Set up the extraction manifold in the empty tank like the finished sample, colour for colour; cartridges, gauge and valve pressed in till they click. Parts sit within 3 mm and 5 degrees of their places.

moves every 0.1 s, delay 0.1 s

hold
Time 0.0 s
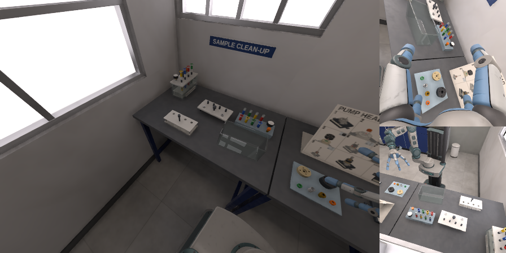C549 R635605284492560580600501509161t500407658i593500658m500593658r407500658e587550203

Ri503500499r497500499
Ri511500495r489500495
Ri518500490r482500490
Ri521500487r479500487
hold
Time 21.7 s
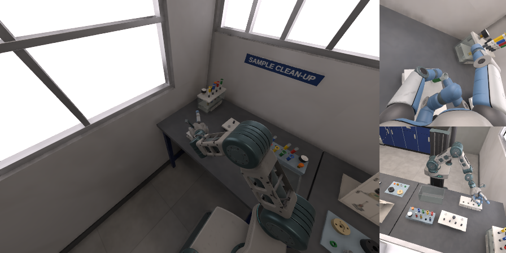C549 R513660389498554584600500502011t500485658i594500658m500515659r524500598e537571296

Rt500486496m500510499
Rt500491499
Rt500500502m500501499
Rt500504503m500499500
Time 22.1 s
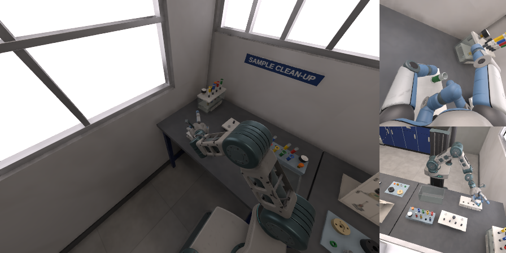C549 R513660389498554584600500502037t500470655i594500658m500526657r524500598e537571296

Rt500505502
hold
Rt500502500
hold
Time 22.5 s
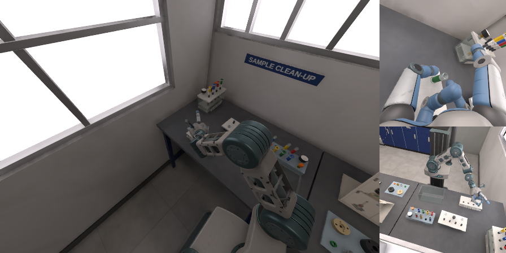C549 R513660389498554584600500502031t500475658i594500658m500524658r524500598e537571296

hold
hold
R500491500
R501482500
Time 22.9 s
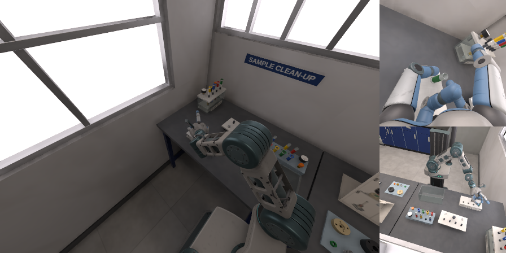C549 R513660389498554584600500502030t500475658i594500658m500524658r524500598e537571296

R506479498
R513482496
R527485492500501500500
R540487487
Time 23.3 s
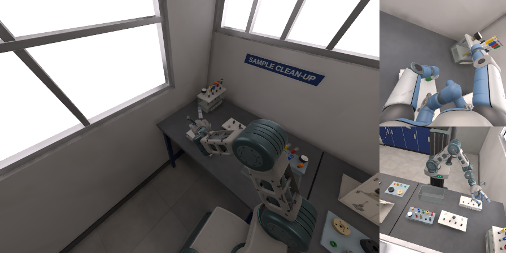C549 R517652387498554584600500502030t500475658i594500658m500524658r524500598e542566292

R548489484500501500500
R551491484499501500500
R552494484499501500500
R552495484
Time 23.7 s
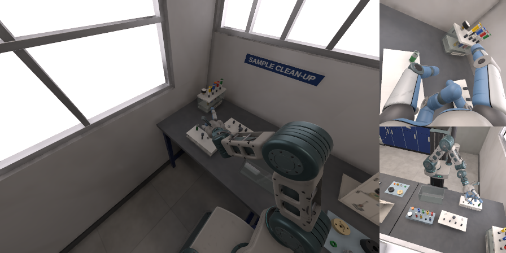C549 R537647381500555584600500500030t500475658i594500658m500524658r524500598e555560285

R552496483500502500500
R552496483
R552497484
R553498484499501500500
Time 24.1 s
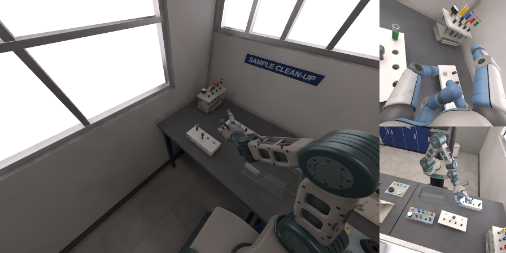C549 R560646373501554584600500499030t500475658i594500658m500524658r524500598e570556276

R552499483
R552499483499501500500
R552498484500502501500
R552499484
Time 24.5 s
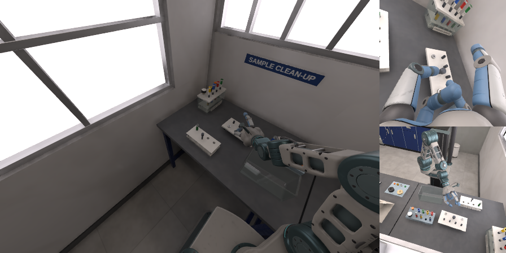C549 R582645366503555583600499497030t500475658i594500658m500524658r524500598e583554267

R552500483
R552500483499501500500
R552501483
R551502484500501500500
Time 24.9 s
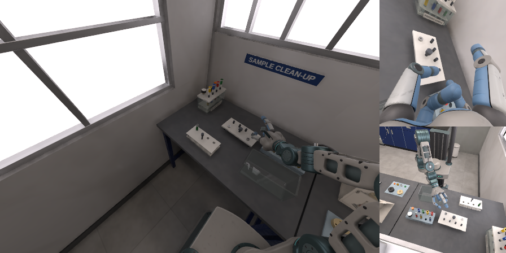C549 R604645359504556583600500495030t500475658i594500658m500524658r524500598e593554259

R552502484500501500500
R552503483
R552503483500501501500
R552504484
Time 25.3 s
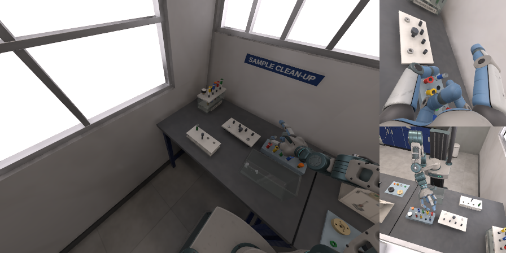C549 R624646353505556583600500494030t500475658i594500658m500524658r524500598e605556254

R549505485500501500500
R545506486
R537507488500501500500
R528508491
